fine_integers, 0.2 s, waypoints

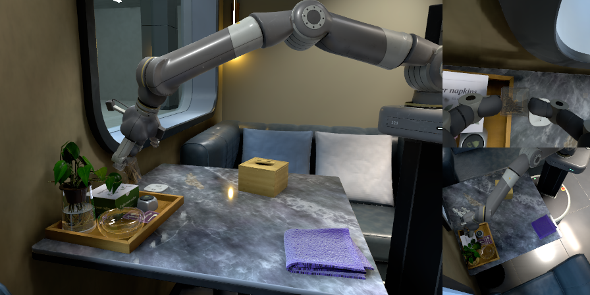R 794 -428 125, 15 -54 -83, -71 -64 28, 31, tips 0 -30 158, 30 117 164, 0 25 160, -30 116 164. Camera 1035 456 354, -52 -83 -21, -85 53 1
79373,-42777,12492,24447,-9721,4879,3145,0,-2976,15840,3034,11718,16356,0,2499,16000,-3035,11633,16415

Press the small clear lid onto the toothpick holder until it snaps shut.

80224,-42840,11248,25263,-10459,5874,2799,0,-2872,15760,3034,12129,15994,0,2291,15901,-3034,12154,16002
